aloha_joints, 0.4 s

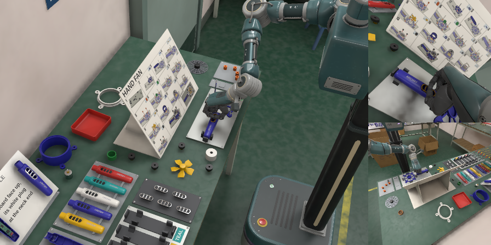R joints 72 14 -115 109 26 -83 114, 428 80 786, 1 1 -100, 100 -1 1, 0, tips 17 39 105, 20 50 106, 6 44 65, -10 42 58, -22 41 52. Torso joints 708. Base. Camera 198 1239 1963, 20 -67 -72, -94 -34 5
[1.260, 0.237, -2.001, 1.904, 0.455, -1.443, 1.982, 0.00, 0.017, 0.039, 0.105, 0.020, 0.050, 0.106, 0.006, 0.044, 0.065, -0.010, 0.042, 0.058, -0.022, 0.041, 0.052, 0.708, 0.000, 0.000, 0.000]

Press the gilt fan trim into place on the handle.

[1.254, 0.235, -2.006, 1.899, 0.454, -1.441, 1.982, 0.14, 0.017, 0.026, 0.107, 0.017, 0.068, 0.108, 0.006, 0.045, 0.070, -0.010, 0.040, 0.065, -0.021, 0.040, 0.059, 0.707, 0.000, 0.000, 0.000]
